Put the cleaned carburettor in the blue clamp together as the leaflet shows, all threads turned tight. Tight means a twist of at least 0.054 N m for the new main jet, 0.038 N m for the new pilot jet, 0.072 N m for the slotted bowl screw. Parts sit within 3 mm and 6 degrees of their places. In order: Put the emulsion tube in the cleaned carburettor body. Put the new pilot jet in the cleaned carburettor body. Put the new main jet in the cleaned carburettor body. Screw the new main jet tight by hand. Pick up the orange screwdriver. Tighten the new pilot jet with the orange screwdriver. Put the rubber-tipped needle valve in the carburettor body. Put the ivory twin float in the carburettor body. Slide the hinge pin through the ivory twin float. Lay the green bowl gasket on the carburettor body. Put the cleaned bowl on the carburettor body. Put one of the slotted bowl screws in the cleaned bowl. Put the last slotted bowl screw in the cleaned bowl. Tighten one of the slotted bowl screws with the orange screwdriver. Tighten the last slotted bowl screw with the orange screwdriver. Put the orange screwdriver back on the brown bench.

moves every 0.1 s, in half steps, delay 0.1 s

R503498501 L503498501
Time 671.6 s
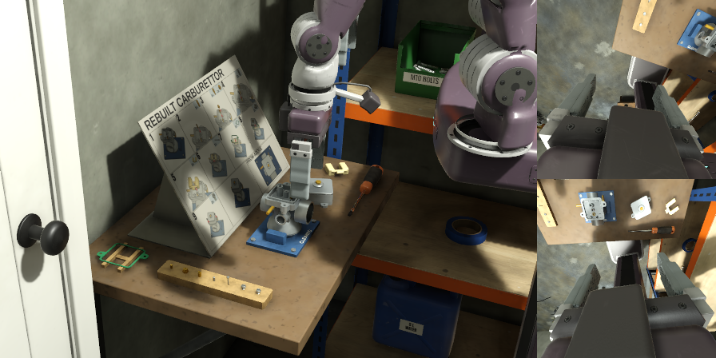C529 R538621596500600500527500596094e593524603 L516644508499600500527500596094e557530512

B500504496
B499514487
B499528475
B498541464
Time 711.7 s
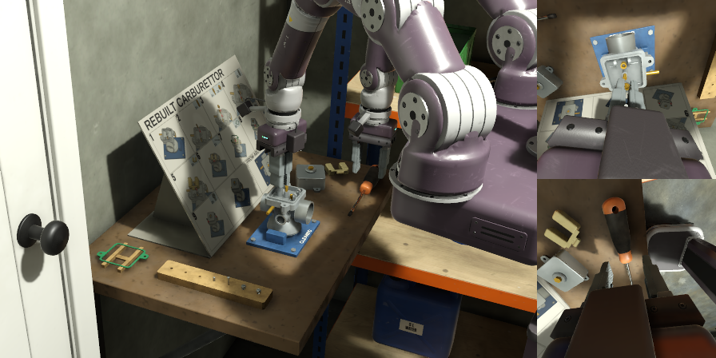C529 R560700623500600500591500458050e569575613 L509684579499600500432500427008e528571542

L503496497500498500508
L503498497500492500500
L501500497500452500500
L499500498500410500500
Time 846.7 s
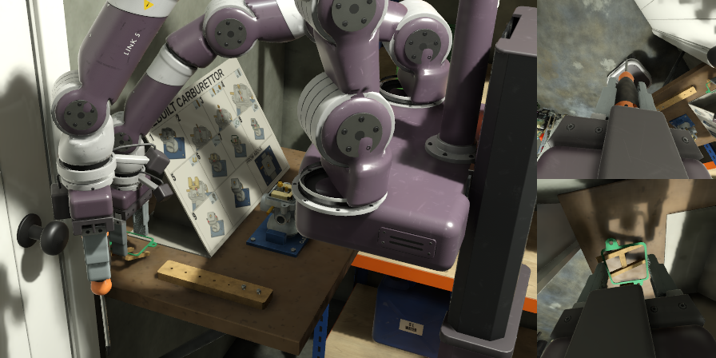C529 R438700549499600500538500593065e486595552 L445646450500600500476500597033e489536461

R585440470499490498500
R583442471499492498500
R585444477499506498500
R588446482499526498500
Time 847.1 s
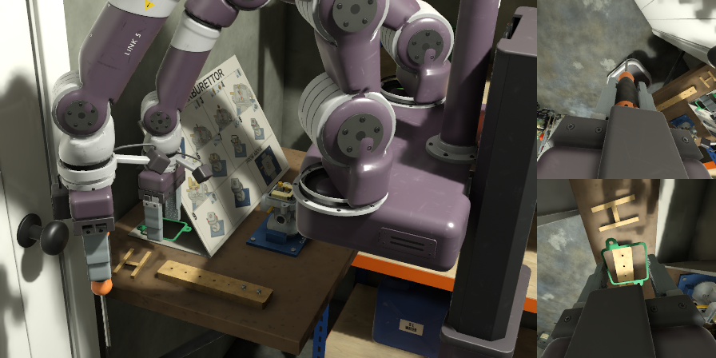C529 R458686542498600500535501594065e494569547 L445646450500600500476500597033e489536461

R584456494499554498500
R579466505499576498500
R572474514499584498500
R570482524499584498500
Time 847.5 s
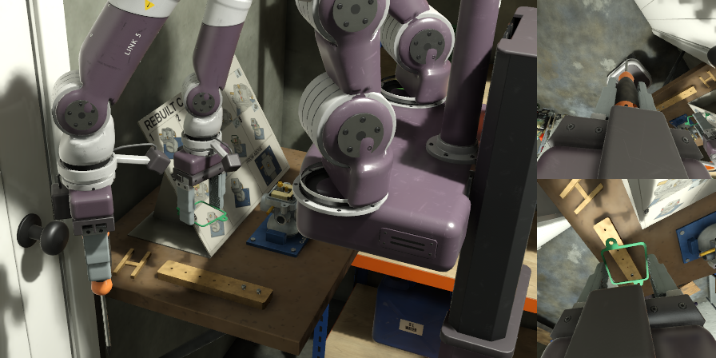C529 R475678543498600500576501564065e502557547 L445646450500600500476500597033e489536461

R576488539501564497500
R582494553501542497500
R582500564499532498500
R578506570499530498500
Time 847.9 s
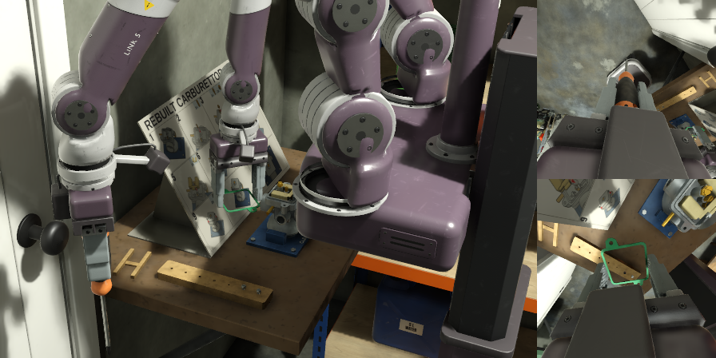C529 R492677553499600500595501530065e507553554 L445646450500600500476500597033e489536461

R571514575499534498500
R565518577500542500500
R558516574500558500500
R549514564502572499500
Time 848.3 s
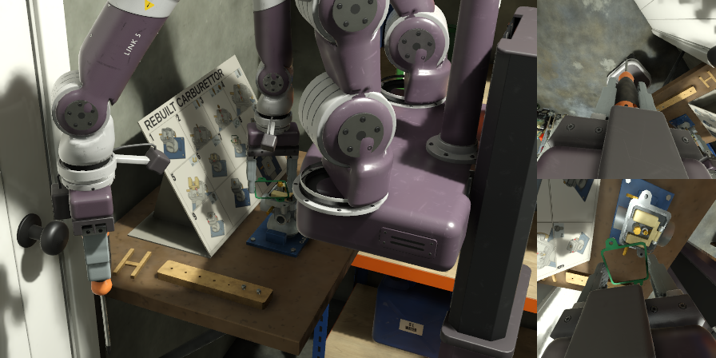C529 R505681568499600500600501503065e508554566 L445646450500600500476500597033e489536461

R538512545502566499500
R520506524502548499500
R510502509502526499500
R503500503
